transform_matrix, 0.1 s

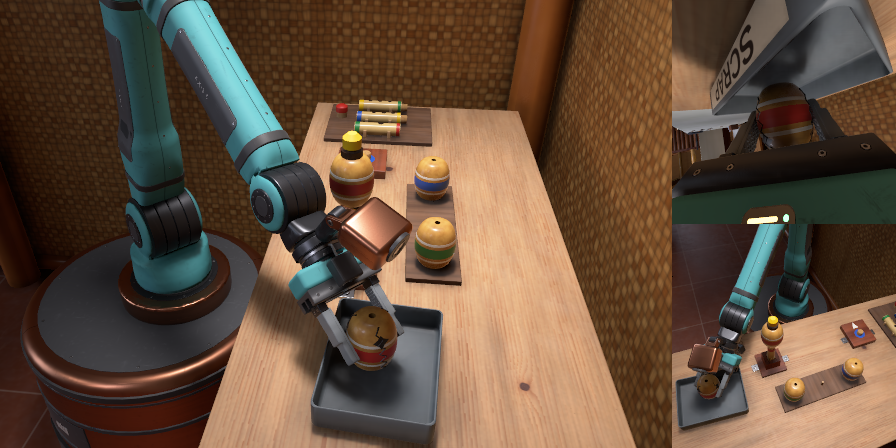R 406 -610 63, 40 -71 -57, 87 49 0, 65. Camera 280 -1140 616, 12 82 -56, 99 -15 0
matrix: -0.281 0.870 0.404 0.406 0.500 0.492 -0.713 -0.610 -0.819 0.002 -0.573 0.063; gripper: 0.065

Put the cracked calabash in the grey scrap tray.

matrix: -0.282 0.872 0.401 0.406 0.501 0.490 -0.713 -0.609 -0.818 0.000 -0.575 0.042; gripper: 0.060
